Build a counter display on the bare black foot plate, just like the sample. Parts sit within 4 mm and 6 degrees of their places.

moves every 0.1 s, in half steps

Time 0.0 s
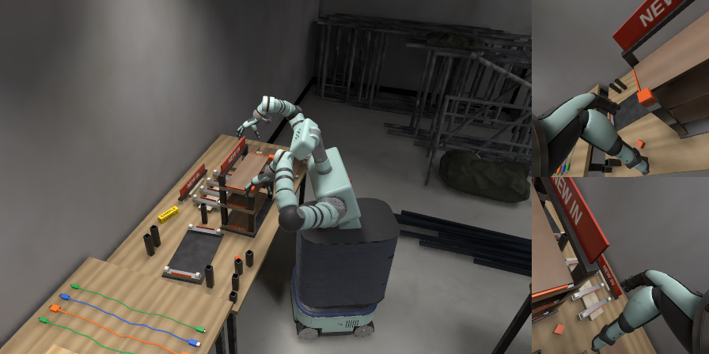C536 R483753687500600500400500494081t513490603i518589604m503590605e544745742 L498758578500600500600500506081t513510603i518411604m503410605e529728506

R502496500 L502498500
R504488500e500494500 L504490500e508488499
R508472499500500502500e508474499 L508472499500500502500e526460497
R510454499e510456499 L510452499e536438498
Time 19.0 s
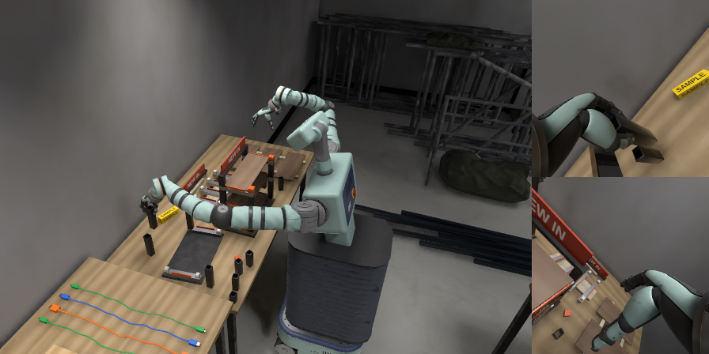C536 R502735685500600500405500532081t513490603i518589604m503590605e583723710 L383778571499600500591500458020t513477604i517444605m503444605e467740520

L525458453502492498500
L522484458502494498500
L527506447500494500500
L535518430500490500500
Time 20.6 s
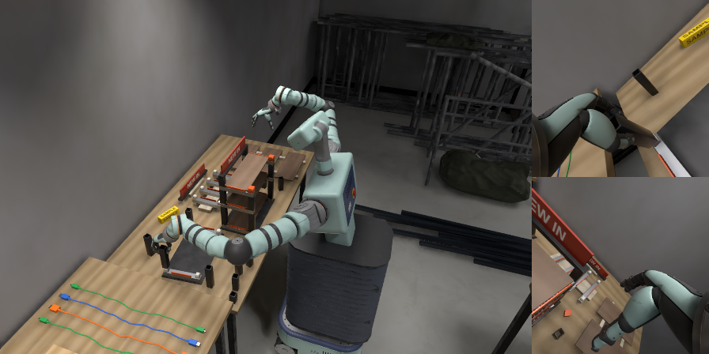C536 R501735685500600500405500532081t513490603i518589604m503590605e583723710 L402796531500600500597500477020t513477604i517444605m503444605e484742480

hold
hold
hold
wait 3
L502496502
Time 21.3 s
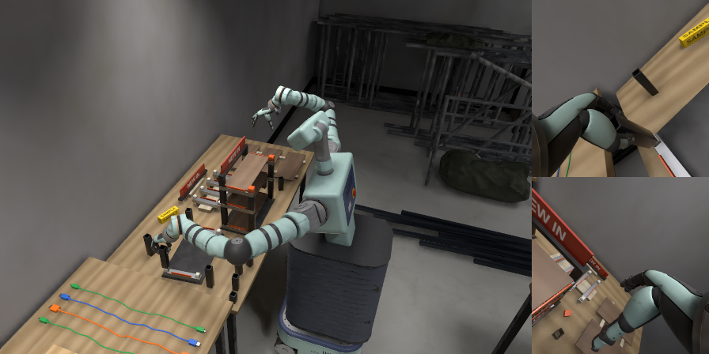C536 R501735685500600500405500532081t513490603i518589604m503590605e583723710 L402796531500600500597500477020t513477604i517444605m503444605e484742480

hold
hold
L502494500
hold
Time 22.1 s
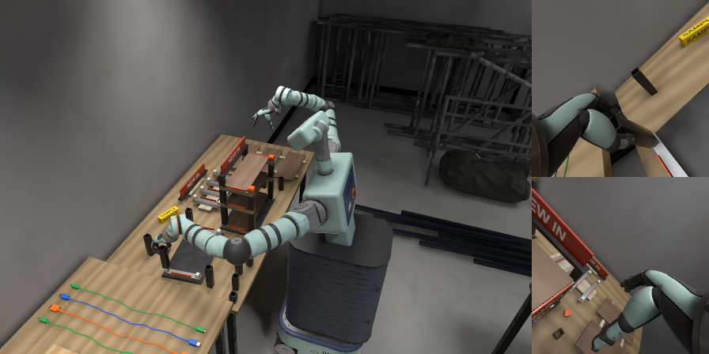C536 R501735685500600500405500532081t513490603i518589604m503590605e583723710 L402798531501600500598499478020t513477604i517444605m503444605e483742480

L502506500
L502506500
L502506500
L502506498
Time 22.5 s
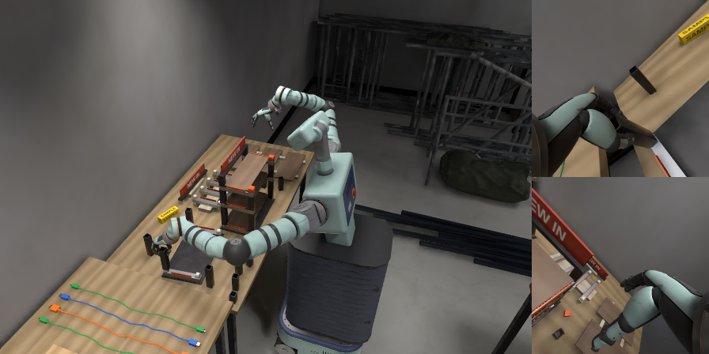C536 R501735685500600500405500532081t513490603i518589604m503590605e583723710 L402800531501600500598499478020t513477604i517444605m503444605e483743481

L502506498
L504508500
L504508502
L502506502
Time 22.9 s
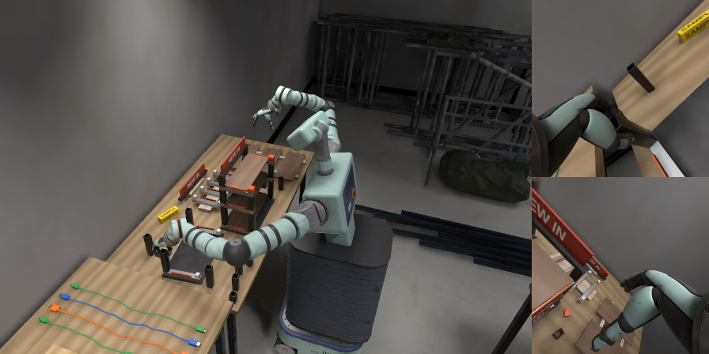C536 R501735685500600500405500532081t513490603i518589604m503590605e583723710 L402802531501600500598499478020t513477604i517444605m503444605e483744481

L502502500t501484495i500510498m500505499
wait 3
L502498500t501488497i500508498m500504499
Lt500496499i500503499m500501499
Lt500501500i500499500m500499500
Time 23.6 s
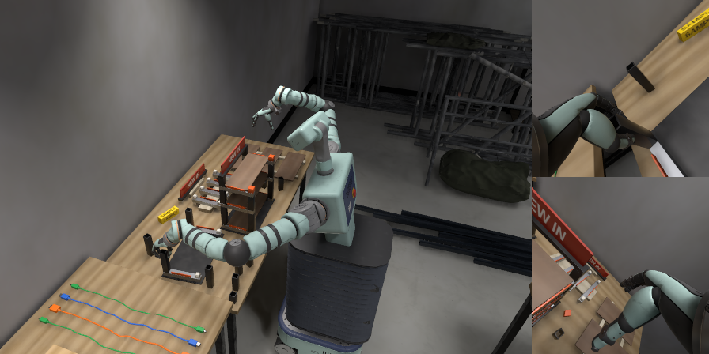C536 R502735685500600500405500532081t513490603i518589604m503590605e583723710 L402803531501600500598499478022t513478605i518443606m503443606e483745481

Lt500501500i500499500m500499500
Lt500502500i500498500m500498500
Lt500502500i500498500m500497500
Lt500504500i500496500m500496500
hold
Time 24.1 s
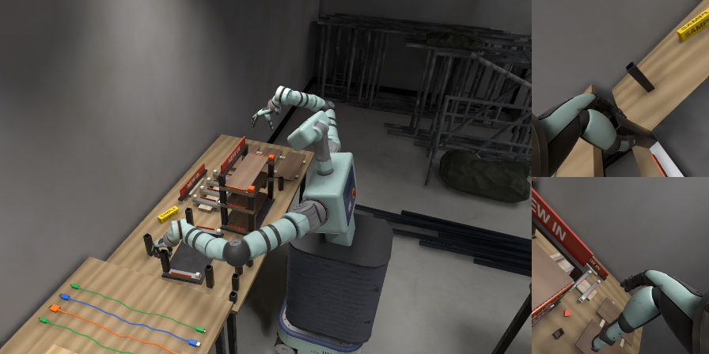C536 R501735685500600500405500532081t513490603i518589604m503590605e583723710 L402803531501600500598499478029t513481605i518439606m503439606e482745481

Li500498500m500499500
hold
L502492500t500502500i500499500m500499500
L502470500t500505500i500496500m500496500
L504446502500502498500t500504500
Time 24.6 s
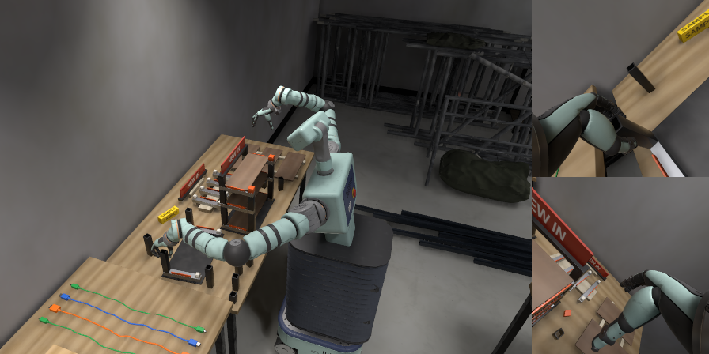C536 R501735685500600500405500532081t513490603i518589604m503590605e583723710 L402801531501600500598499478035t512484605i518437606m503437606e483744481

L508428515498512496500
L514420535497524494500t500496500i500505500m500505500
L520434560495542488500t501494499i500505499m500503499
L524454580494556484500t500497500i500503500
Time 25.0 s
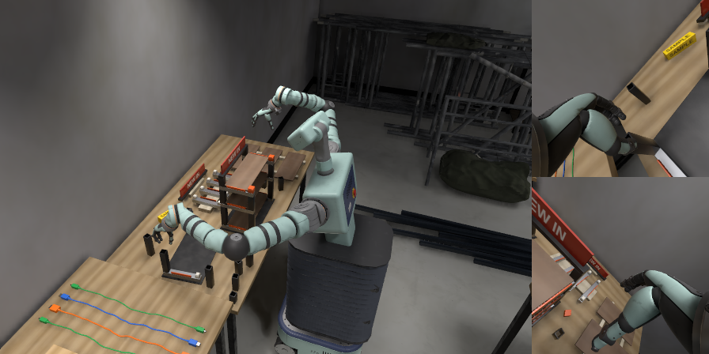C536 R502735685500600500405500532081t513490603i518589604m503590605e583723710 L405786539506600496592493460033t513483604i518439606m503438606e481739484

L527466588492560485500t500497499i500503499m500502499
L533470585489562487500t500492499i500506499m500504500
L544468574487562487500t500499500i500502500m501500500
L554468559487562489500t500494499i500504499m500502499e479486548
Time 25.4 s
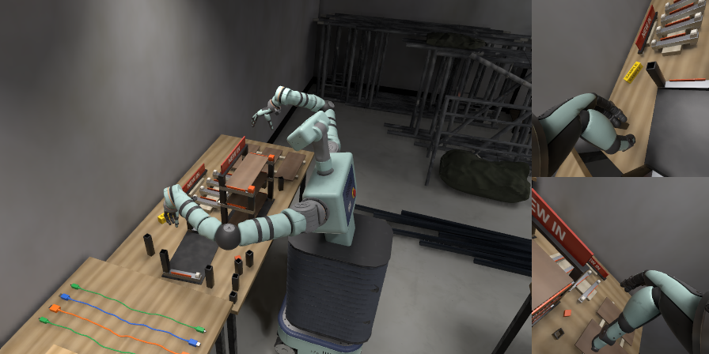C536 R501736685500600500405500532081t513490603i518589604m503590605e583723710 L412780557512598484562480425024t513478604i518443605m503440605e474739496

L565470544487562491500t500504501i500497501m500500501
L573470531485562491500m500500501
L581470522483562494500
L588472515481562496500
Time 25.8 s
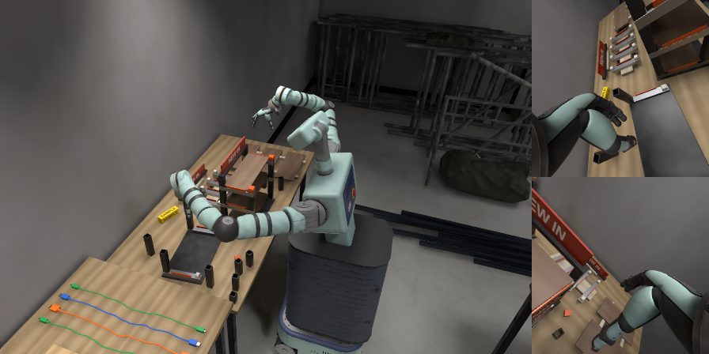C536 R502735685500600500405500532081t513490603i518589604m503590605e583723710 L427773564506595468520468408028t513481605i518441606m503440606e473735500

L591472509482560498500
L587472505484556498500
L570478501488544499500
L550486499490530499500
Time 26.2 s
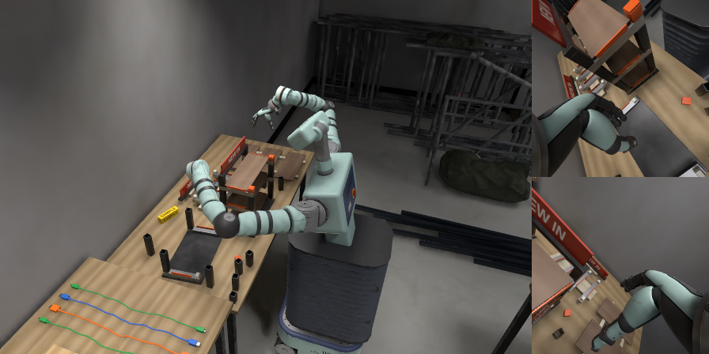C536 R502735685500600500405500532081t513490603i518589604m503590605e583723710 L443768566491590458485457411029t513481605i518440606m503440606e473731500

L528492497494514499500
hold
hold
hold
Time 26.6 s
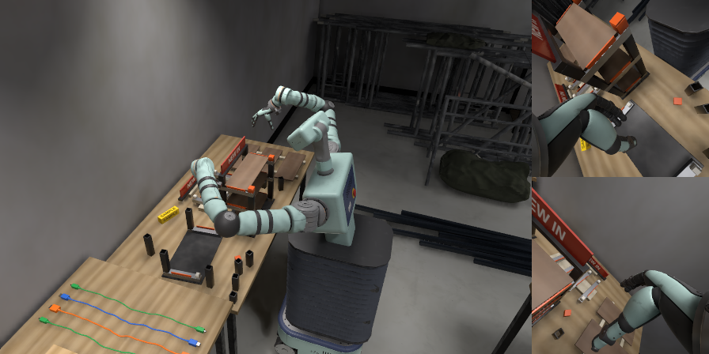C536 R501736685500600500405500532081t513490603i518589604m503590605e583723710 L447767565488589456476454414029t513481605i518440606m503440606e473730500

L502498498500500500500
hold
R504488498 L502488500
R506474497e500482498 L504474500e506476503
R506462497500500502500e504464496 L506462497502500502500e510462503
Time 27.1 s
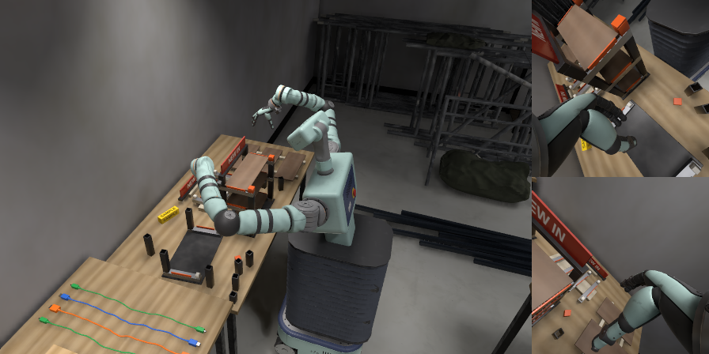C536 R502733685500600500405500532081t513490603i518589604m503590605e583722710 L447765566488589456476454415029t513481605i518440606m503440606e474728500

R508450495e502456496 L506448495e513456505
R506444495e494456497 L506444495e511454509
R502450498e496456496 L502452498e511454511
R498458500e500456496 L500458500e509456511
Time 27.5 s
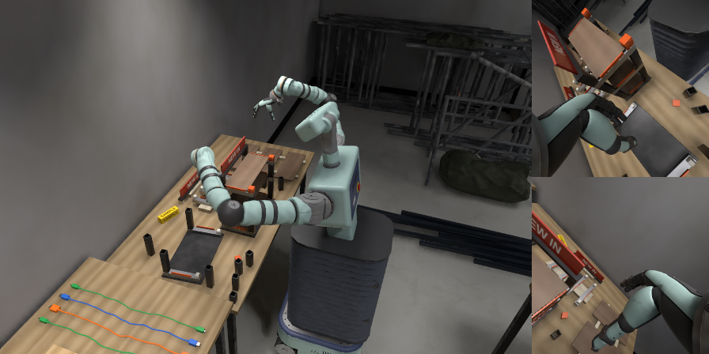C536 R503722684499600500405499532081t513490603i518589604m503590605e584711709 L448753565487589457476455414029t513481605i518440606m503440606e477717501

R498460500e500458496 L500460500e509460509
R500458498e500460496 L500458500e509460509
R502460498e500462496 L502460498e509462509
R504460498e500462496 L502462498e509464509
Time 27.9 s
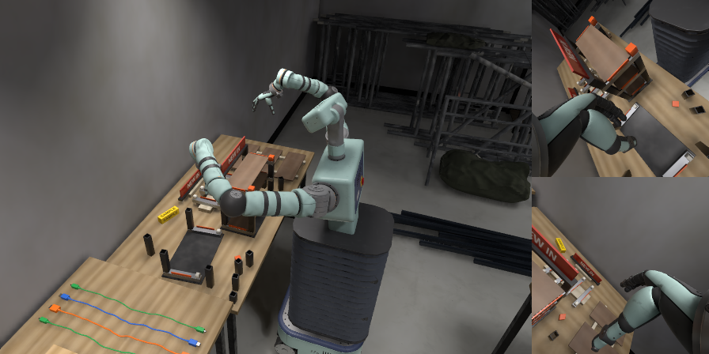C536 R502714684499600500405500532081t513490603i518589604m503590605e585702708 L448746565487589457476455414029t513481605i518440606m503440606e480707502

R502458498e500458496 L502460498e509462509
R500456500e500456496 L502456498e509460509
R500454500e497454494 L502454500e507458511
R500458498e500458496 L500460500e507460511
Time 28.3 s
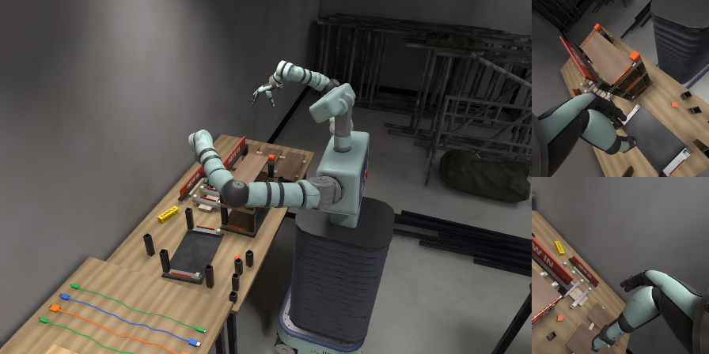C536 R502704685500600500405500532081t513490603i518589604m503590605e585692707 L448736565487589457476455414029t513481605i518440606m503440606e482698503

R500460498e500458496 L500462498e507462511
R500460498e500456496 L500460498500500500500e507462511
R500466498e502458496 L500464498e505464510
R500476498500500500500e500468498 L502478500e503476510
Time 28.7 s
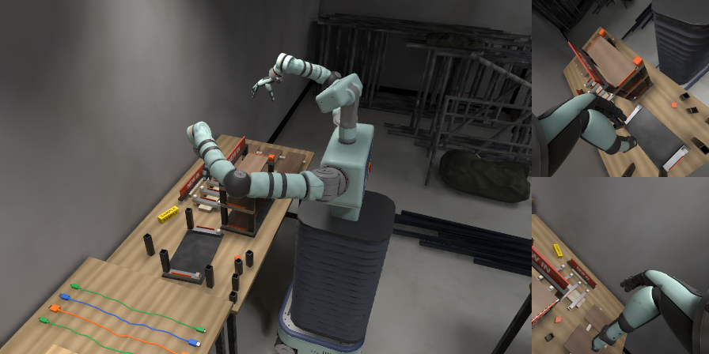C536 R502696685499600500405500532081t513490603i518589604m503590605e586682706 L447728566487589456476455414029t513481605i518440606m503440606e484689505

R500490500500500498500e496486498 L502490500500500500500
R500496500 L500496498
hold
hold
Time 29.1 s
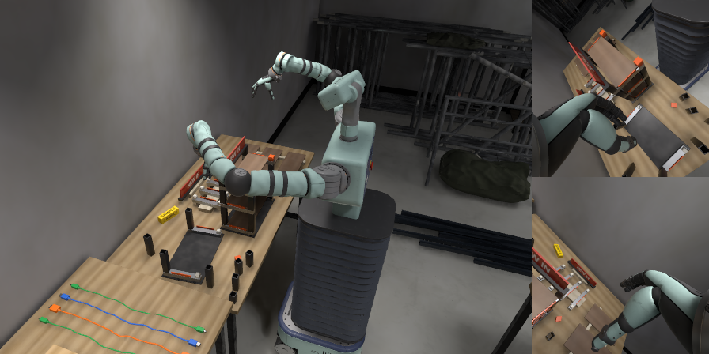C536 R501696685501600499405501532081t513490603i518589604m503590605e586680705 L447727566487589456476455414029t513481605i518440606m503440606e484689505

hold
hold
L504494498500500500500 B500497500
B499491500
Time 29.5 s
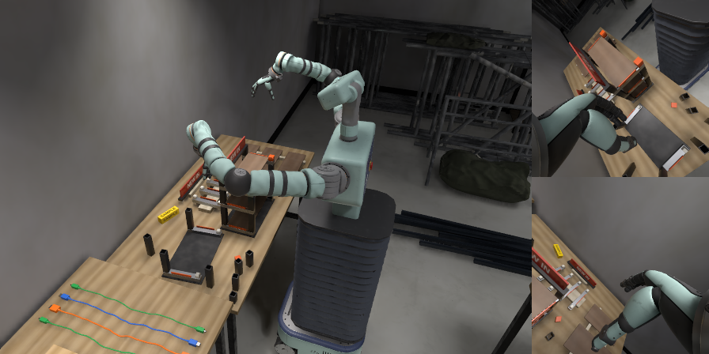C536 R502695685500600500405501532081t513490603i518589604m503590605e586680706 L447727566487589456476455414029t513481605i518440606m503440606e484689506

B497484500
B496476499
B495468498
B494462498
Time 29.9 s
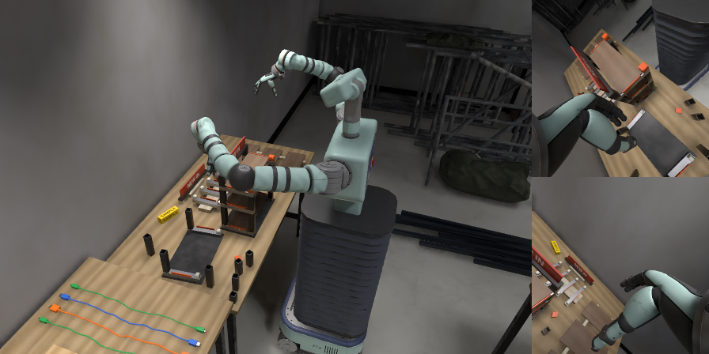C536 R506695693501600500405501533081t513490603i518589604m503590605e592680715 L451727574488589457476455414029t513481605i518440606m503440606e488688515

B494456499
B493450499
B492445498
B491441498
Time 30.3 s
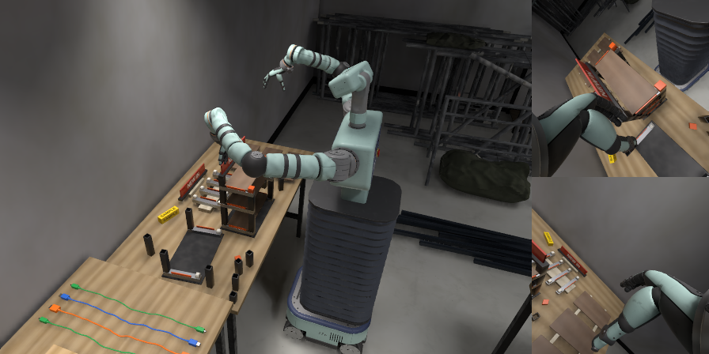C536 R517695713501600500406501533081t513490603i518589604m503590605e602680734 L461727595487589457475455414029t513481605i518440606m503440606e498689535

B490437498
B490434497
B490431497
B489430497
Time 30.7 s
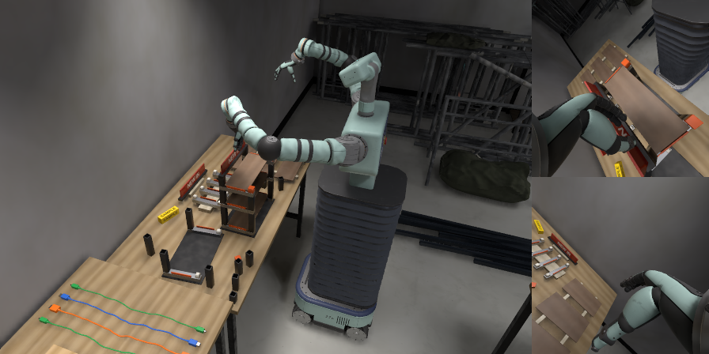C536 R530695736500600500406501534081t513490603i518589604m503590605e617680760 L474727618487589457475455415029t513481605i518440606m503440606e511688561

B489430498
B490430498
B490431498
B490433497
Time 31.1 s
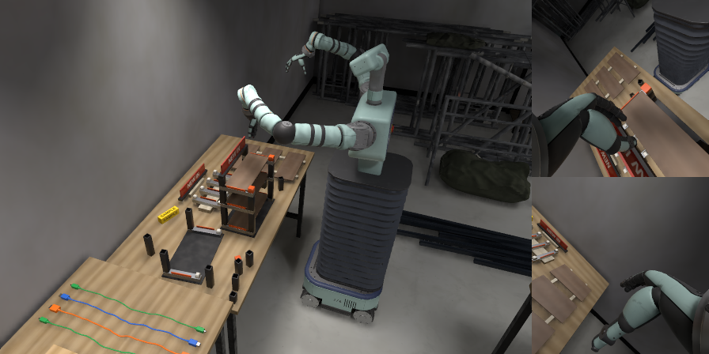C536 R547695769500600499406501534081t513490603i518589604m503590605e632680787 L490727651487589457474454415029t513481605i518440606m503440606e525688589

B490436497
B491439498
B491443498
B492448498
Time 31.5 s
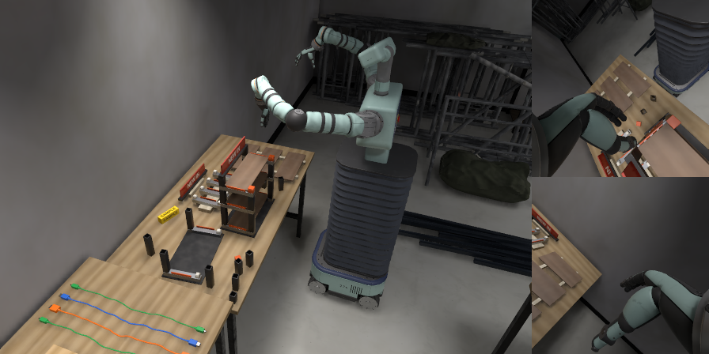C536 R561695793500600499406501535081t513490603i518589604m503590605e646680811 L504727676486589457473454415029t513481605i518440606m503440606e538688614

B493454498
B494460499
B495466499
B496473499
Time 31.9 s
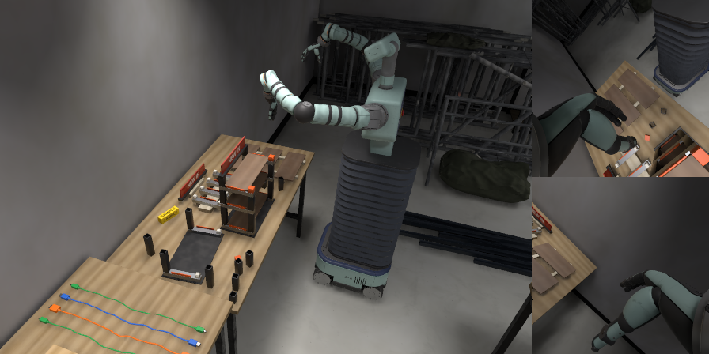C536 R570695808500600499406501535081t513490603i518589604m503590605e656680827 L512727691486589457473454415029t513481605i518440606m503440606e547689630

B497481499
B498488500
hold
hold
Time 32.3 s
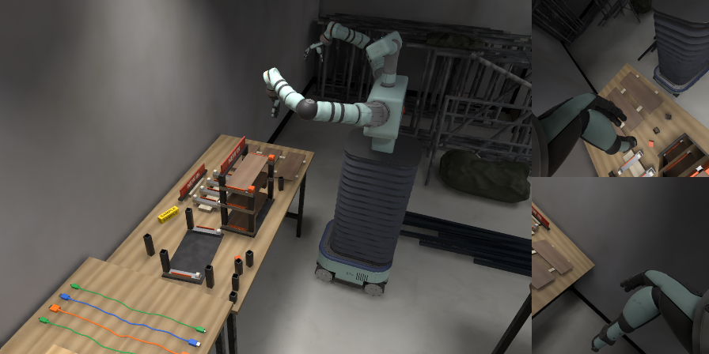C536 R574695815500600499407501536081t513490603i518589604m503590605e659680832 L516727698486589457473454415029t513481605i518440606m503440606e550689636

hold
hold
hold
hold
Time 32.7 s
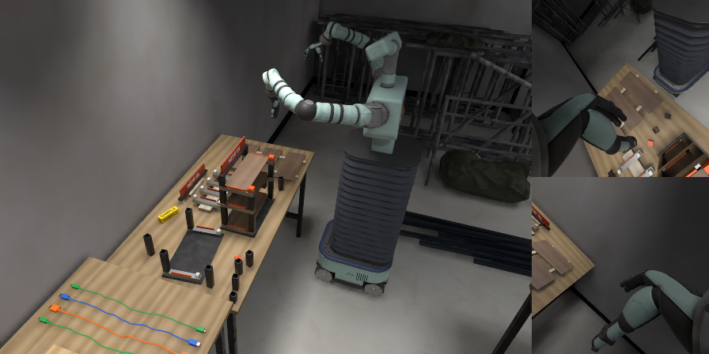C536 R573695814500600500407501536081t513490603i518589604m503590605e659680832 L515727697486589457473455415029t513481605i518440606m503440606e550688636

L515518509496512502500
L528546515492526503500
L543574524490540505500
L553596531489552507500
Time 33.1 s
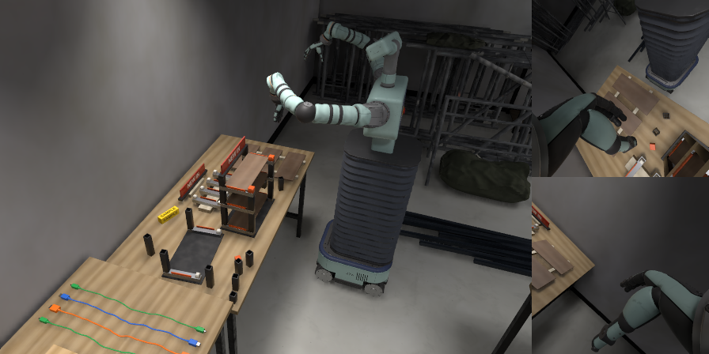C536 R574695814500600499407501536081t513490603i518589604m503590605e659680832 L520737701476586456459450424029t513481605i518440606m503440606e549694637

L560606534487558509500
L562606536487560511500
L564606536489560513500
L562608534489560513500
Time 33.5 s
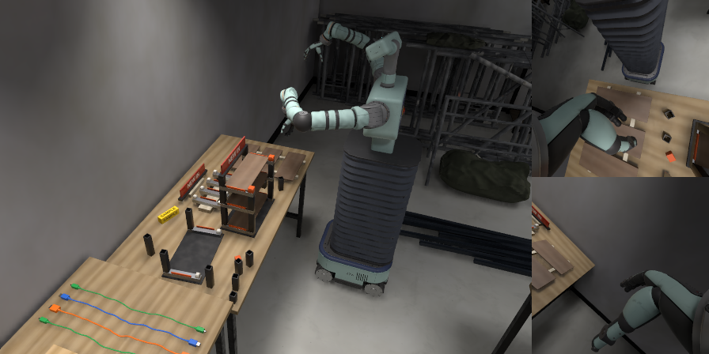C536 R574695814500600499407501536081t513490603i518589604m503590605e659680832 L532761709450579464436439454029t513481605i518440606m503440606e548708644

L561608532491560515500
L561608530495562515500
L559608530498560516500
L559608530498560516500
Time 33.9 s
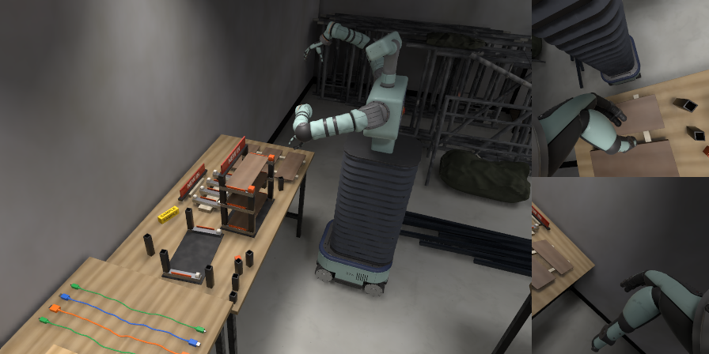C536 R574695815500600499407501536081t513490603i518589604m503590605e659680832 L545785717430571488430429489029t513481605i518440606m503440606e551726651

L559608530500560518500
L555606529504558518500e545588512
L544594522503548514500
L531576513503534510500
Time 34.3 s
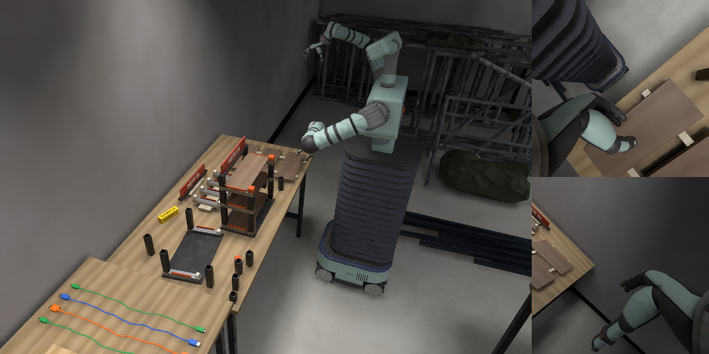C536 R574695815500600499407501536081t513490603i518589604m503590605e659680832 L556808725424562520441421516029t513481605i518440606m503440606e560744655

L517548506502518504500
L506520499
hold
L500500496500500500500
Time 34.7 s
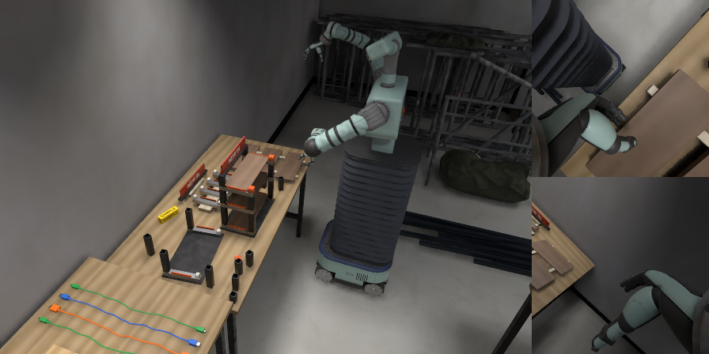C536 R574695815500600499407501536081t513490603i518589604m503590605e659680832 L558815726425560526444420520029t513481605i518440606m503440606e563748655

hold
L500498498
hold
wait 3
L500498496
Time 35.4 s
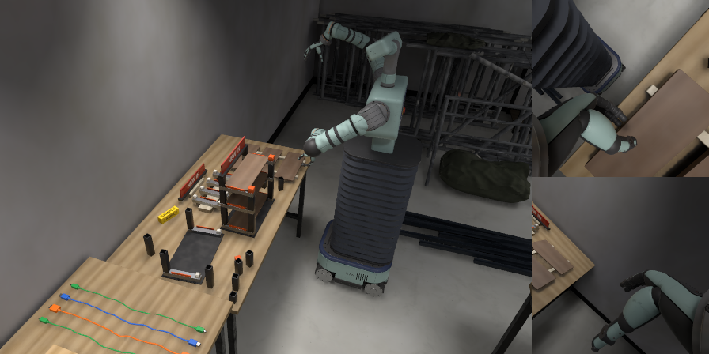C536 R574695815500600499407501536081t513490603i518589604m503590605e659680832 L558815726425560526444420521029t513481605i518440606m503440606e563748655

hold
hold
hold
L504514500
L506532501
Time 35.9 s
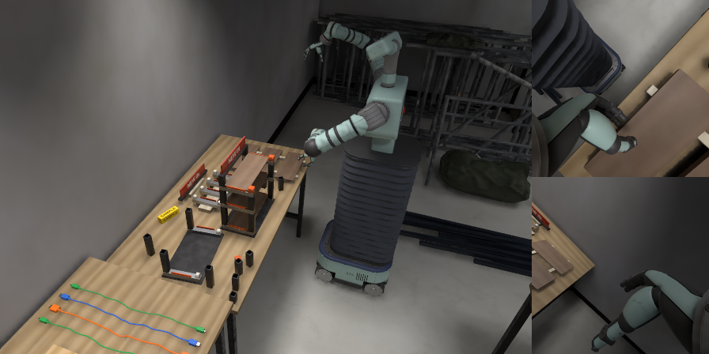C536 R574695814500600499407501536081t513490603i518589604m503590605e659680832 L558817726425560526443420521029t513481605i518440606m503440606e563749656

L504534502
L502530500
L500522498
L498514498
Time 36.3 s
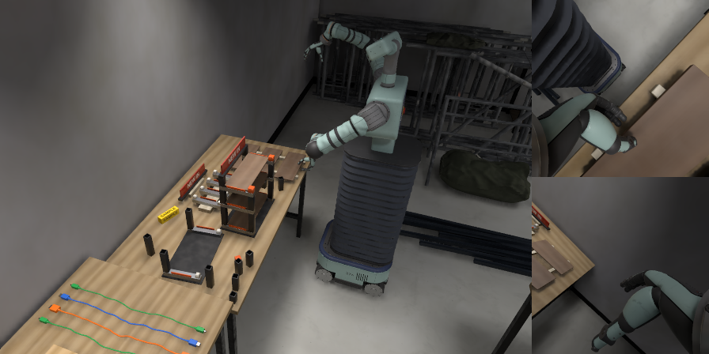C536 R574695815500600499407501536081t513490603i518589604m503590605e659680832 L558824727424560526444420521029t513481605i518440606m503440606e566752657

L492506501
L486500503
L482498506
L480498506
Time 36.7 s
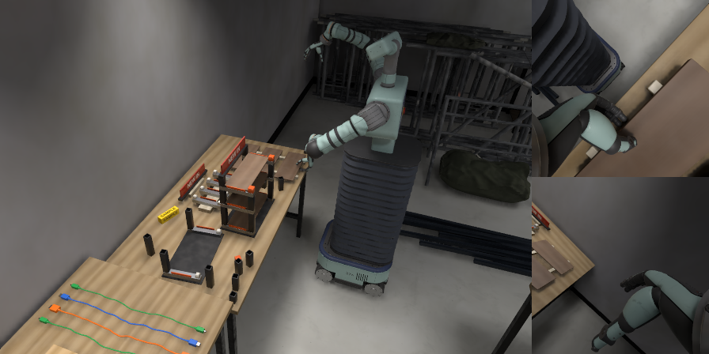C536 R574695814500600499407501536081t513490603i518589604m503590605e659680832 L555825728425560526443420520029t513481605i518440606m503440606e566751658

L480496504
L482496504
L488498501
L494498501t500496500i500504500m500503500
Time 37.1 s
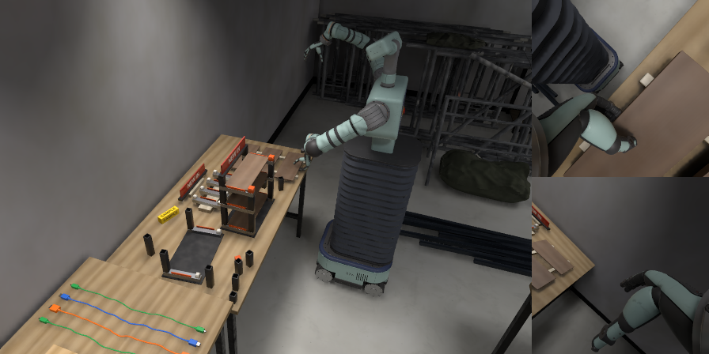C536 R574695815500600499407501536081t513490603i518589604m503590605e659680832 L552825729425560526443420521029t513481605i518440606m503440606e565751659

Lt500494500i500506500m500506500
Li500507500
Lt500495500i500501500m500506500
Lt500496500m500506500
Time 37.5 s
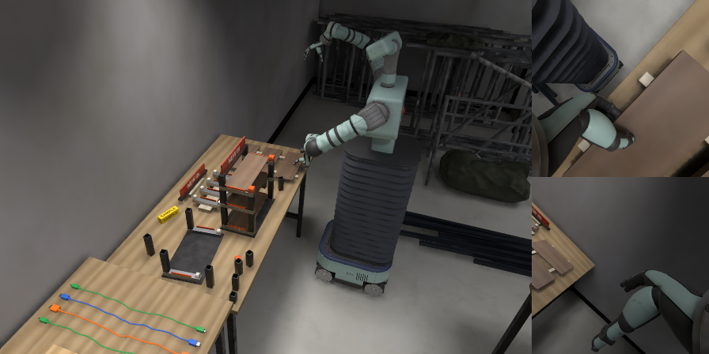C536 R574695815500600499407501536081t513490603i518589604m503590605e659680832 L551825729425560526444420521017t513475605i518445606m503447606e565751659

Lt500495500m500506500
Lt500495500m500501500
Lt500495500m500500499
Lt500497499i500505499m500504498
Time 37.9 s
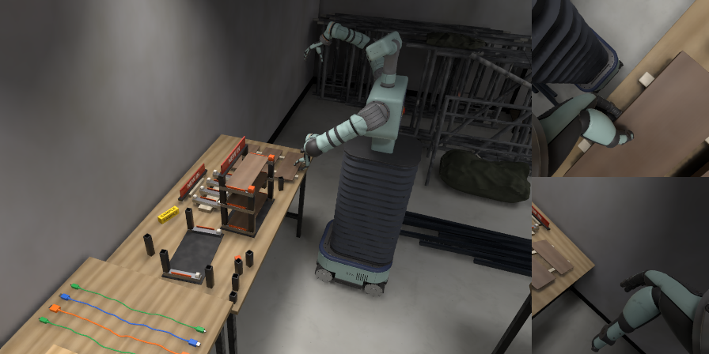C536 R574695815500600499407501536081t513490603i518589604m503590605e659680832 L551825729424560526444420521013t513471605i518444606m503448606e565751659

Lt501490496i500510497m500509497
Lt502483493i499514496m500511496
Lt502481492i499512496
Lt502481492m501509496
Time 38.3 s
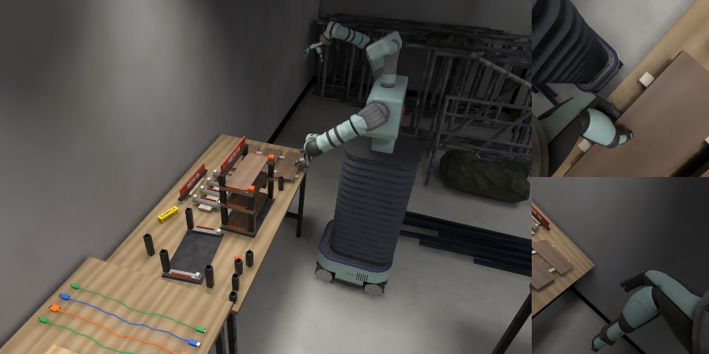C536 R574695815500600499407501536081t513490603i518589604m503590605e659680832 L551825729424560526444420521008t513470604i517449605m503451606e565751659

Lt502481492i500509497
hold
hold
L500480498
L500460498
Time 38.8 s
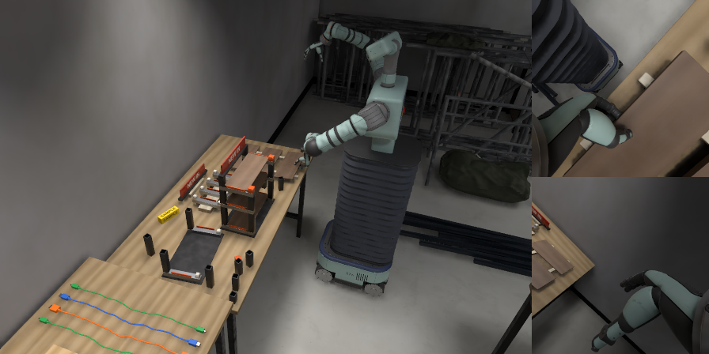C536 R574695815500600499407501536081t513490603i518589604m503590605e659680832 L551822729424560526444420520006t513469604i518450604m504451606e565750659

L502440498
L502422498
L500408496m500510495
L497400492
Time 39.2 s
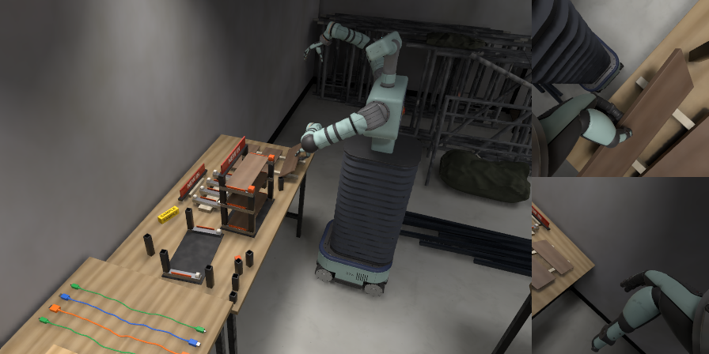C536 R574695815500600499407501536081t513490603i518589604m503590605e659680832 L551805729425560527443420521004t514468603i518451604m503453605e559743657

L494400484
L489402475m501507497
L485404469500498498500
L483406466
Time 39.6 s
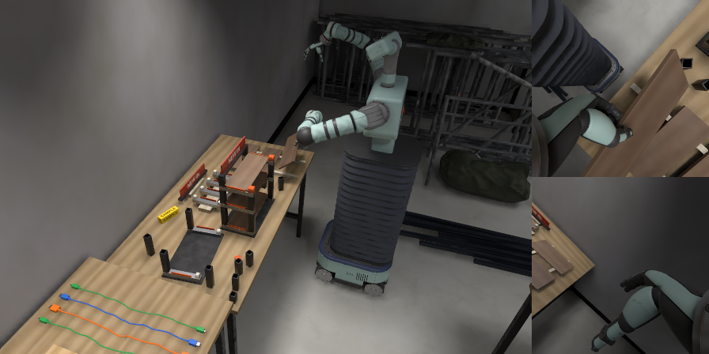C536 R574695815500600499407501536081t513490603i518589604m503590605e659680832 L549787724425561526443420520004t515468604i518451604m503453605e553730651

L482408464500498498500e481440466
L482406464498498498500t499483493e484440465
L482406464e487434467
L482406464500498498500
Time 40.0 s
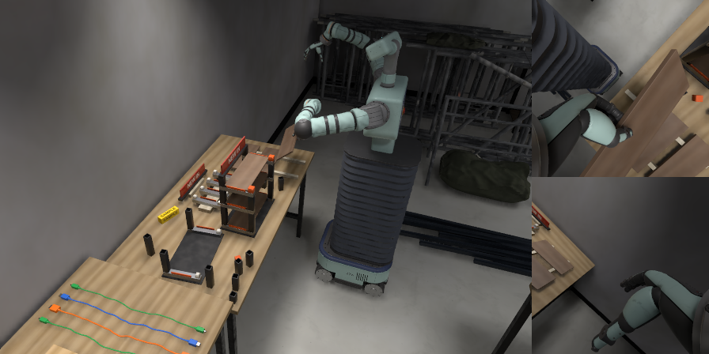C536 R574695814500600499407501536081t513490603i518589604m503590605e659680832 L545765716426562525441422520004t514468604i518451604m504453605e549716643

L482406464
L482406464498498498500
L484406463498498498500
L482406462
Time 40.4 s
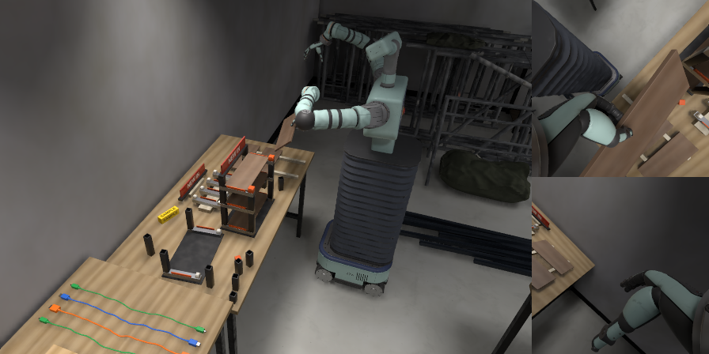C536 R574695814500600499407501536081t513490603i518589604m503590605e659680832 L541745708427563524440423520004t514468604i518451604m504453605e549700635

L482406464500496498500
L482406464
L482406464
L482408464500498498500
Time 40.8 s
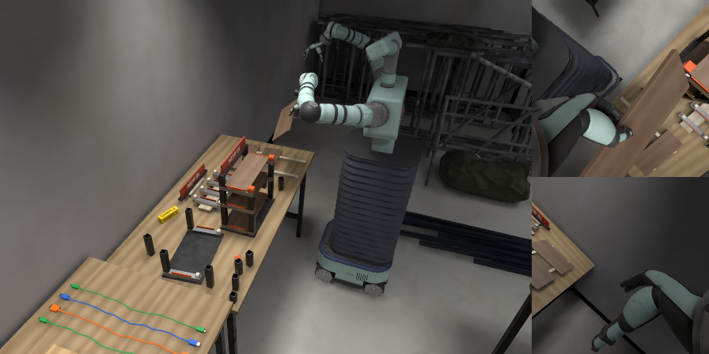C536 R574695814500600499407501536081t513490603i518589604m503590605e659680832 L537726700427564523439424520004t514468604i518451604m504453605e552687627

L484412465
L487422469
L490440477498498500500t498483493
L494458484
